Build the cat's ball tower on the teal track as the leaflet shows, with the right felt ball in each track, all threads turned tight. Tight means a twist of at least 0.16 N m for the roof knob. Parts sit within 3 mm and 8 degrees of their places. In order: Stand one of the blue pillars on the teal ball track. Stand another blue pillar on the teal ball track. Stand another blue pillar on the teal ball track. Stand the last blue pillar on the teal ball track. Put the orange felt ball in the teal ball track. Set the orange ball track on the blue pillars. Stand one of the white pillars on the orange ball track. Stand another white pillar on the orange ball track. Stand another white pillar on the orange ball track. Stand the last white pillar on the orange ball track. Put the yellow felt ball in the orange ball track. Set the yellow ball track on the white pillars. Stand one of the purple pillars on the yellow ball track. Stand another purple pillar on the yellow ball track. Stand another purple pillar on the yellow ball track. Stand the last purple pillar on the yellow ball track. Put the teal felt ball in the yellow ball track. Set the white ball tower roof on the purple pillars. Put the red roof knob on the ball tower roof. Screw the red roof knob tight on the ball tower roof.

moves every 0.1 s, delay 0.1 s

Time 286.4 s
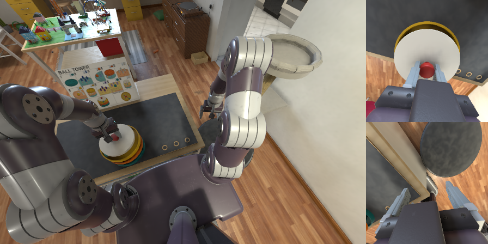C560 R539665353500600500600500493094e537548319 L414653316500600500593500537036e432543275

L500500499501552500500
L499499499500541500500
L499499499500521500500
hold
hold
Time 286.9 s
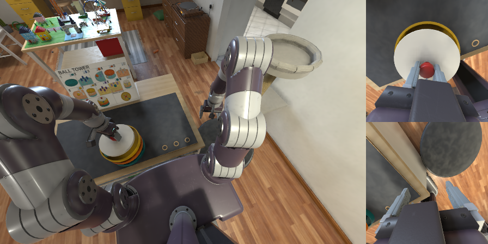C560 R539665353500600500600500493094e537548319 L414653316500600500596500472036e432543275

hold
L500500499500508500500
L500500499500516500500
L500500499500519500500
L500500499501519500500
